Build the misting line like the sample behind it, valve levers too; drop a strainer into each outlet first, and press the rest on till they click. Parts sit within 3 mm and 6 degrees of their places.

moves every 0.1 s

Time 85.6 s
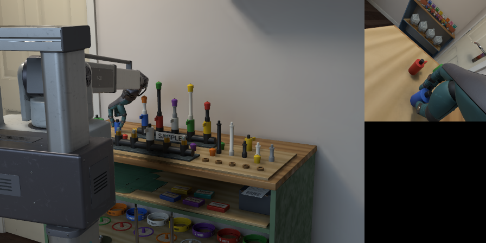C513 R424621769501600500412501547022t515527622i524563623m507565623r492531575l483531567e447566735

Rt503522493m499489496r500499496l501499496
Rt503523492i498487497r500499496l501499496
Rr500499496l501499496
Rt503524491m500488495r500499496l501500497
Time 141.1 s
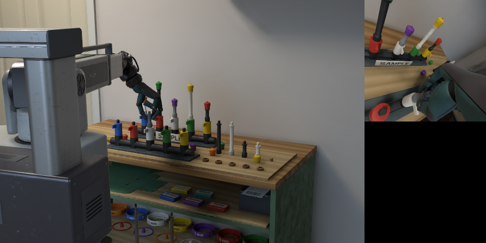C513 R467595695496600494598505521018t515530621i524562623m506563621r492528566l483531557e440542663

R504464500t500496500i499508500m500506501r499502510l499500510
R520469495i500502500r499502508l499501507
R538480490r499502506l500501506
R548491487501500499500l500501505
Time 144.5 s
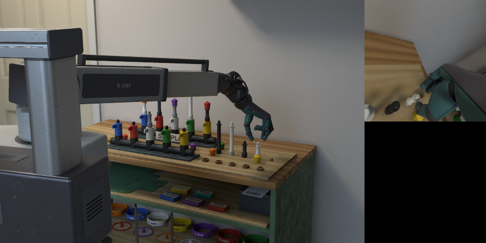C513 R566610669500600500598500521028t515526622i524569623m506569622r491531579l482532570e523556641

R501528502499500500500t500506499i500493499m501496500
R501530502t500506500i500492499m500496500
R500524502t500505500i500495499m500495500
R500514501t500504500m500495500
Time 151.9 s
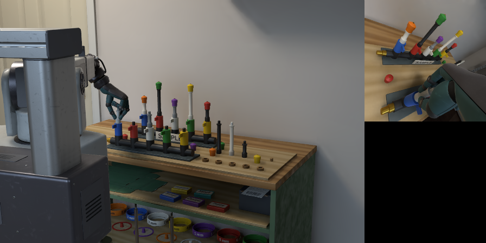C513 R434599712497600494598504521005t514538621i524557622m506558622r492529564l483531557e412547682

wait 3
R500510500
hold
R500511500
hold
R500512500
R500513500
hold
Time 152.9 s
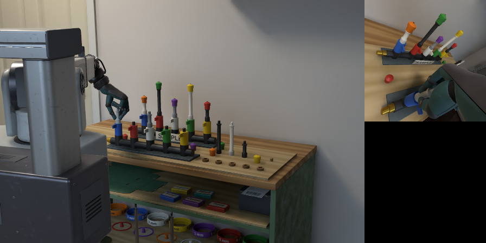C513 R434599713498600494598503521005t514537621i523556621m506558622r492529564l483531557e412547682

R500513500
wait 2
R500508500t501509497i499497499m500496499r500500499
R500504500t501500500i500501500m501500500r501500500l501500500
R500501500t500499500m500501500r499500500l499500500
R500499500r499500500l499500500
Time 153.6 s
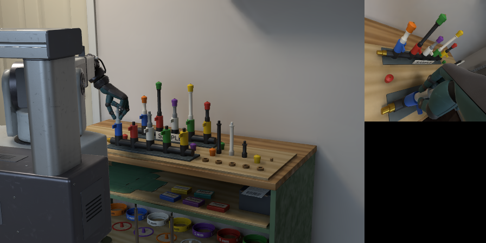C513 R434599713497600494598504521008t514535621i523558622m506559622r492529565l483531556e412547682

R501498500t500499500i500501500m500501500l500500501
R501497500i500501500m500501500l501500500
R501493500t500495500i500505500m500505500l501500501
R501487500t501490500i500513501m500511500r500500503l500500506
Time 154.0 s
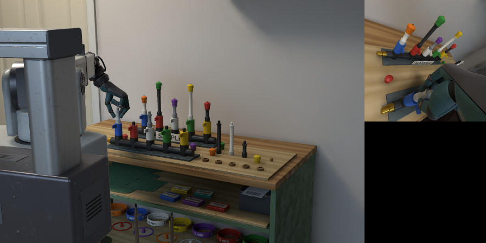C513 R434597713497600494598504521015t514533621i523562622m506563622r492529565l483531557e412545682

R501474500t501488500i500515501m500513500r500499506l500499507
R504464499i500510501m500508501r500502509l500501507
R519470496i500503500l500501504
R536483493501501499500r499502505
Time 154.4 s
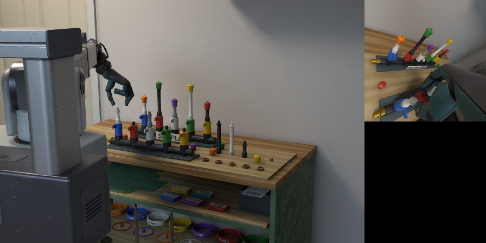C513 R439584712497600494598504521036t515522621i523574623m506573623r492530574l482531564e415534681

R547499491501502499500t500499501r499501504l500501506
R550510490501502499500
R550517490501501499500l500501505
R549520490501501499500
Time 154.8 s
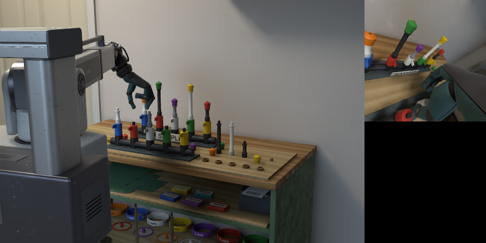C513 R460589708498600495598503518037t515522622i523573623m506573623r491531578l482532570e431537677

R548522490501502499500
R548522491502502499500
R548523491
R547524490501501499500
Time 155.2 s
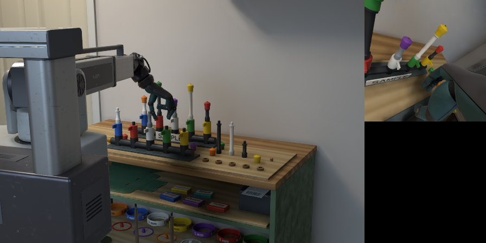C513 R481599704499600497599502516037t515522622i523573623m506573623r491531578l482532570e449545673

R546526490501502499500
R545527491501502499500
R544528491501502499500
R542528491
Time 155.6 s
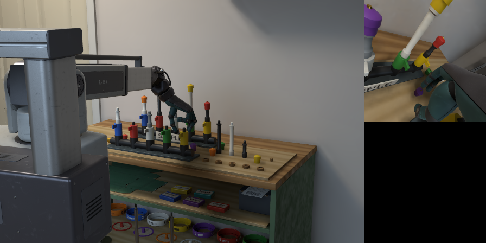C513 R500611701499600498599501513037t515522622i523573623m506573623r491531578l482532570e465556671

R534525493501501499500
R523521495501501499500
R512512498
hold
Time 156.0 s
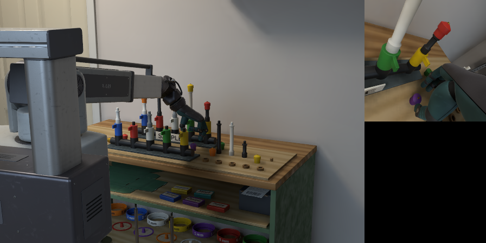C513 R509618699500600499599500513037t515522622i523573623m506573623r491531578l482532570e474563669

hold
hold
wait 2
R499501500
hold
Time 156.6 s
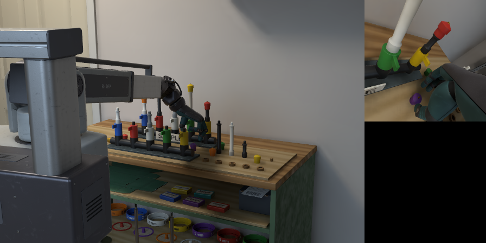C513 R508618699500600499599500513037t515522622i523573623m506573623r491531578l482532570e473563669

hold
hold
R501507501t500504500i500498501m500496500
R501513501500500499500t500506500i500497501m500494500
R501513500i500495500m500494500
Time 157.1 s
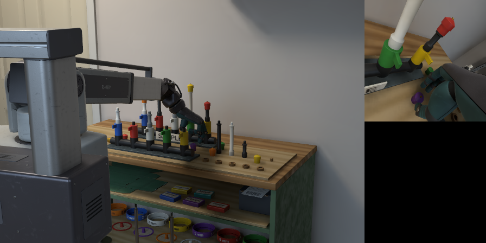C513 R508621699501600499599499513031t515525622i523572624m506570623r491531578l482532570e473566669

R500510500t500505500i500493500m500494500
R500507500t500505500i500491499m500494500
Rt500505500i500492499m500494500
Rt500500499i500494499m500499500
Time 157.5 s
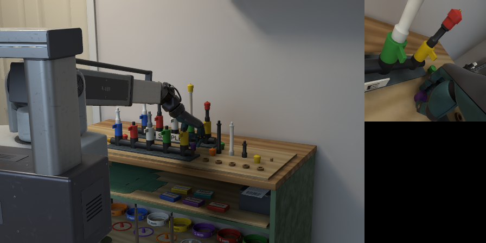C513 R508624699501600499599499513020t515529623i524563623m506563624r491531578l482532570e473569669

Rt501508497i500497499m500496498
Rt502521492i499492498m500491495r501499496l501500498
Rt504530487i498487496m499486493l501499496
Rr500499496l502499496
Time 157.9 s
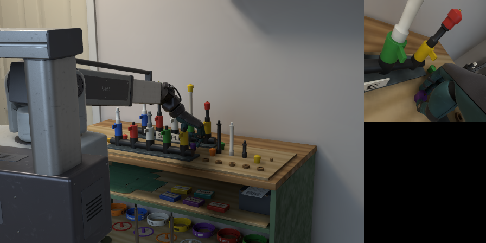C513 R508624699501600499599499513017t515531621i524563623m506563623r492531576l483532568e473569669

Ri497486496m499486494r500499496l501499496
Ri497485496m500485494r500499496l501499496
Rt503527488r500499496l501499496
Rt503528487i497484495m500485493r500499496l501500496
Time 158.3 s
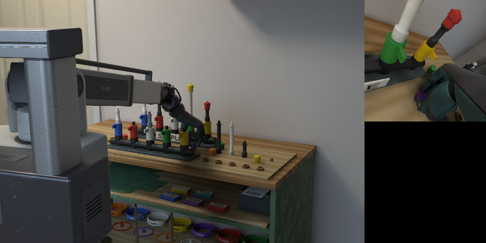C513 R508624699501600499599499513016t515532621i524563623m506563623r492529572l484530562e473569669

Ri497484495m499484493r500499496
Rt504529486i497484495m499484492r500499496l500500498
Rt504530486i497483495r500499496l500500498
R501499500
